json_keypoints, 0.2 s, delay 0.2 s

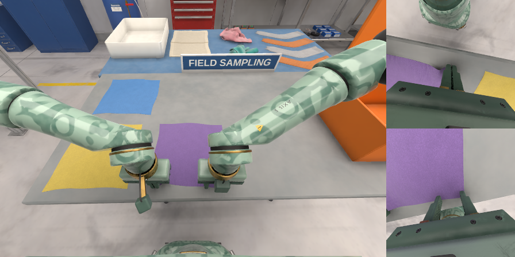R 310 -67 13, 0 0 -100, -2 -100 0, 44. L 312 113 13, 1 -1 -100, 1 100 -1, 2. Base. Head 0 52. Camera 160 0 468, 62 0 -78, 0 -100 0
{"right": {"points": [309.8, -67.3, 133.3, 310.6, -34.8, 13.4, 309.0, -98.8, 13.2]}, "left": {"points": [311.2, 114.0, 133.2, 312.2, 124.1, 13.1, 311.9, 102.4, 13.2]}, "base": [0.0, 0.0, 0.000], "head": [0.000, 0.900]}

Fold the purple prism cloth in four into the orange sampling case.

{"right": {"points": [310.2, -67.3, 130.8, 310.7, -38.2, 11.0, 309.8, -95.2, 10.7]}, "left": {"points": [311.3, 113.9, 130.8, 312.0, 125.8, 10.7, 311.6, 100.2, 10.9]}, "base": [0.0, 0.2, 0.000]}
